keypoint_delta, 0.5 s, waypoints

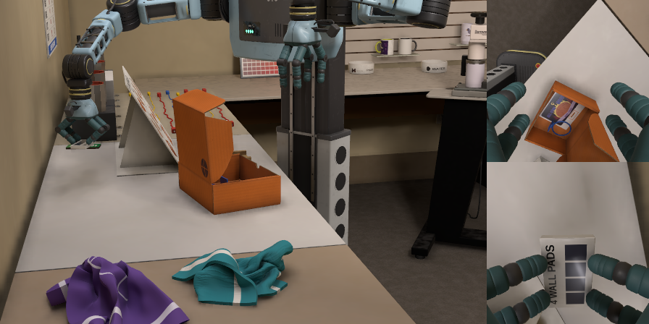R -452 470 1947, -1 100 -1, -98 -1 19, 31, tips 19 -24 109, 19 24 109, -19 24 110, -19 -24 109. L 130 246 1624, 0 100 0, -60 0 -80, 81, tips 19 49 131, 19 -48 131, -19 -48 131, -19 48 131. Base. Camera 575, 0 26 97, 100 2 0

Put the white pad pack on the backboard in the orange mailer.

R622393486487500522518501480t500506497i500491495m500492495r500508496 L500500500503501504497501496t500500500i500500500m500499500r500500500 B500500500
